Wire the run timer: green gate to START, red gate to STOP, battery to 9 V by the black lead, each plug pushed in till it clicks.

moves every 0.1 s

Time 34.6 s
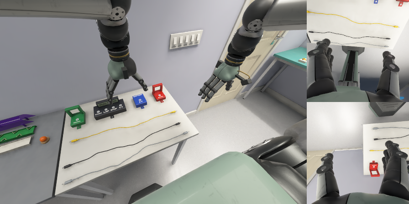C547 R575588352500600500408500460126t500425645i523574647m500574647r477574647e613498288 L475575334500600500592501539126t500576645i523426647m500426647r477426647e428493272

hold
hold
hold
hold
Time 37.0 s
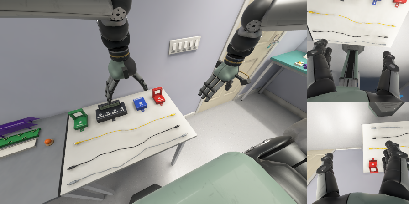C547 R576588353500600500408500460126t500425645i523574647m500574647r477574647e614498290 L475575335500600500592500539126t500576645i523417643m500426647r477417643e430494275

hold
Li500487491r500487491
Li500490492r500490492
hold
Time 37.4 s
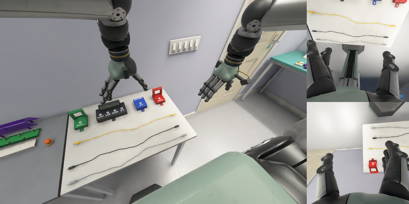C547 R576588353500600500408500460126t500425645i523574647m500574647r477574647e614498290 L475575335500600500592500539126t500576645i523400632m500426647r477400632e430494275

hold
Ri500501500r500501500
Ri500507497r500507497
Ri500516492r500516492
Ri500519489r500519489
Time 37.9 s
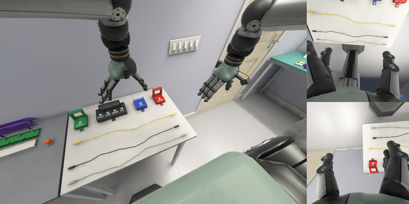C547 R576588353500600500408500460126t500425645i523580644m500574647r477580644e614498290 L475575335500600500592500539126t500576645i523398630m500426647r477398630e430494275

Ri500514492r500514492
Ri500515489r500515489
Ri500512491r500512491
Ri500509493r500509493
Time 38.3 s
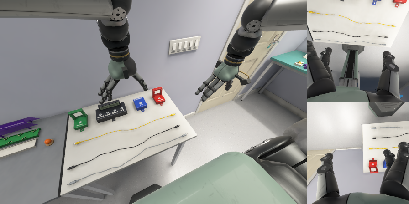C547 R576588353500600500408500460126t500424645i523598633m500574647r477598633e614498290 L475575335500600500592500539126t500576645i523398630m500426647r477398630e430494275

hold
Rt500503500m500498500 L498500498500499500500t500498500m500503500
Rt500506500m500494500 L495501498500494500500t500494500m500506500e500498498
Rt500509500m500491500 L491503497500489500500t500491500m500509500e498497496
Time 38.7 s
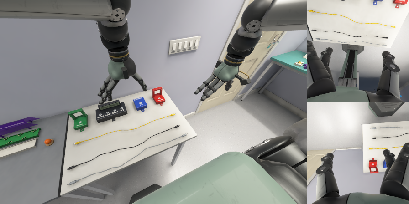C547 R576588353500600500408500460126t500427645i523603629m500571647r477603629e614498290 L474576335500600500590500543126t500573645i523398630m500429647r477398630e430493274

Rt500510500m500490500 L486505496500483501500t500489500m500510500e494498496
Rt500510500m500490500 L481507495500477501500t500490500m500511500e490500497
Rt500509500m500489500 L476510494500469501500t500492500m500511500e483504499
Rt500507500m500489500 L472512493500464501500t500493500m500511500e480506499
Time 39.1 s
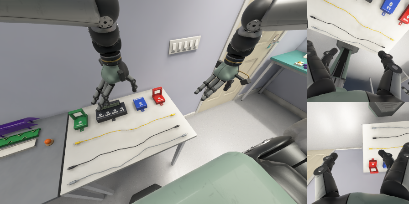C547 R576588353500600500408500460103t500438646i523603629m500559647r477603629e614498290 L467579334499600499570501571103t500562646i523398630m500442647r477398630e424493273

Rt500506499m500489499 L471512494501462501500t500494500m500511500e481505497
Rt500506499m500489499 L471512493501462502500t500494499m500511499e481507498
Rt500507499m500489496 L471512493500463502500t500493499m500511495e480510500
Rt500508500m500489492 L471512493500462502500t500492499m500512491e483506497
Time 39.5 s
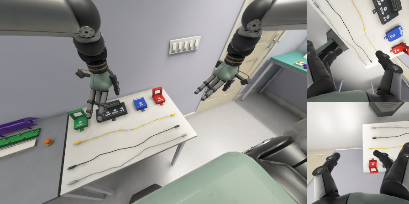C547 R576588353500600500408500460083t500445645i523603629m500545646r477603629e614498290 L454584331497600499521502598082t500555645i523398630m500455646r477398630e415496271

Rt500508500m500489488 L471513493501461502500t500492500m500505496e484504496
Rt500509498m500489487 L471512493501462502500t500491498m500504495e481508497
Rt500509495m500490491 L471513493501462502500t500491495m500501497e480512498
Rt500509492m500490496 L470513493501462502500t500490492e485506495
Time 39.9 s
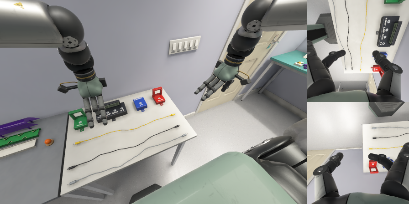C547 R576588353500600500408500460059t500454644i523603629m500531632r477603629e615498290 L442590329496600498463500593065t500546644i523398630m500463639r477398630e406499269

Rt500509489m500490499 L470512493502462502500t500493497m500506497e487504494
Rt500510488m500495500 L471511493502462503500t500502503m500500499e484508495
Rt500510491m500495500 L471513492502462502500t500499496m500499500e482513498
Rt500509495 L471513493502462502500t500495499i500501501m500505499r500501501e482513497
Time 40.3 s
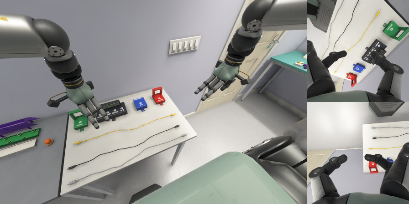C547 R576588354500600500408500460039t500467631i523603629m500523631r477603629e615498290 L430596327494600497419497558059t500542642i523398630m500465637r477398630e398503266

Rt500507498 L470513493502462503500t500500498i500500499m500498501r500500499e484513497
Rt500506500 L471512493502462503500t500500497e489507495
Rt500506501 L471512493503462503500t500501497i500499499r500499499e490504494
Rt500504500i500499501m500497499r500499501 L472512493503462503500e488508495
